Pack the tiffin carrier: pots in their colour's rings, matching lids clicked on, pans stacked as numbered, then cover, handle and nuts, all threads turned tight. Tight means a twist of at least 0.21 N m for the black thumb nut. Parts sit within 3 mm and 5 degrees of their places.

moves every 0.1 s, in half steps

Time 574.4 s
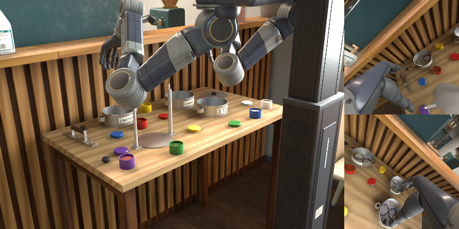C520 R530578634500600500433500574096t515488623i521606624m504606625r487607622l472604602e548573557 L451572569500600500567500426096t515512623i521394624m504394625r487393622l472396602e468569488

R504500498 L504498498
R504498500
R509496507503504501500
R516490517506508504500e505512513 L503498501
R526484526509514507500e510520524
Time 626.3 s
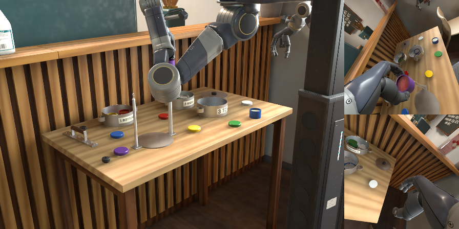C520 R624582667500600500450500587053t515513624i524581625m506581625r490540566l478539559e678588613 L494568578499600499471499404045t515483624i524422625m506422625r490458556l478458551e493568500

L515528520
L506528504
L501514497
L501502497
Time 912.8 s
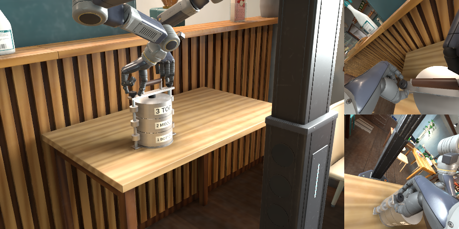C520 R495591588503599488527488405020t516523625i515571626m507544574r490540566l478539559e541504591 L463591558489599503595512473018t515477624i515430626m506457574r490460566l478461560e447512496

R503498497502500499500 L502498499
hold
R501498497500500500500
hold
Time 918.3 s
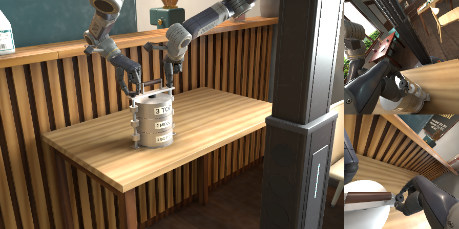C520 R495591586498599511483489598014t517528625i515568626m507545563r490543555l478542551e562519596 L462591558512599495408513537014t515473624i515432626m507455562r490457556l478458551e457506513

Rt500496500i500503500 Lt500504500i500497500
Rt499495500i500504500m500499503r500498502l500499502 Lt500505500i500495499m500501503r500501502l500501502
Rt499497500i500502500m500499507r500499504 Lt500503500i500497499m500502507r500501504l500501503
Rm500498507r500498507l501498505 Lm500501508r500503505l501502506
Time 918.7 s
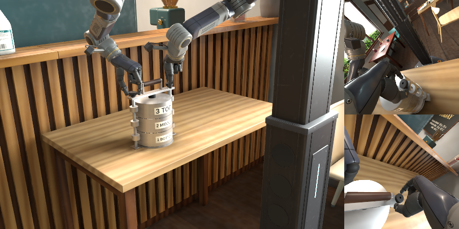C520 R495591586498599511483488598020t517524625i515572626m507544565r490542557l478542552e562519596 L463591558512599495408513537019t515477624i515429626m507456564r490458557l478459552e457506513

Rt499500500m499500506l501499503 Li500501500m500501507r500501506l500501504
Rm499500502r500500504l501498505 Lm500500505l500500503
R502494499502486499500m500500502r500500502 L503494497501488502500m500500502r500499503l500500502
R504486498502466499500m500500502r500500502 L503486497501468502500m500499502r500500502
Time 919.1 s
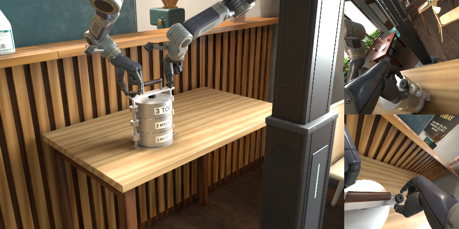C520 R495591586498599512479488597020t516523625i515572626m506543571r490541563l478539558e562518597 L463591558512599495407512533019t515477624i515429625m507457573r490459564l478460557e455505511

R504478498501446502500r500500502l500500502e542450535 L500476496500444500500r500500502
R502472499500426500500m500501502r500500502e559426543 L500470496500424500500l501500501
R504476498500412500500r500499501e568416539 L502474495502412499500r500500501
R504488498500406500500e567414531 L502486495502406499500
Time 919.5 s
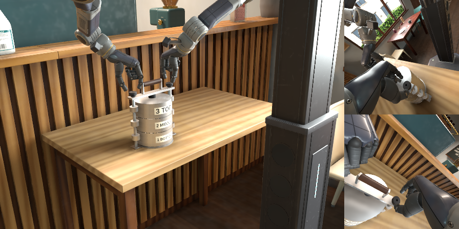C520 R495586587492599510433487573020t516523625i515572626m506544574r490541566l478539560e574504605 L463586558512599502402512481019t515477624i515429625m507456574r490459566l479460559e440497493

R504496500500404500500e554414521 L503496497502404499500l500501501
R504498500498404501500 L504498498500404500500
R503500503497404499500 L504498498500404500500
R502500504500404500500 L504500498501404502500
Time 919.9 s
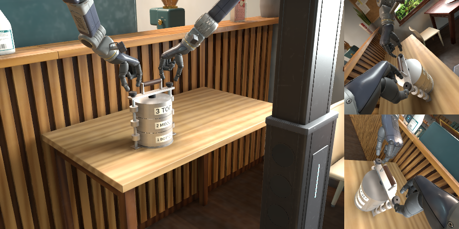C520 R496586586488599503402488519020t516523625i515572626m506544574r490540566l478539560e582487608 L463585558509599508433512427019t515477624i515429625m507456574r490460566l479461560e434489475

R499498503500404500500 L504500498503404501500
R501498502497404499500 L504498500503404501500
R498496501498402501500e453514495 L503498503503404501500e514482555
R497498499498402501500e461554494 L499498503501402502500e507536532
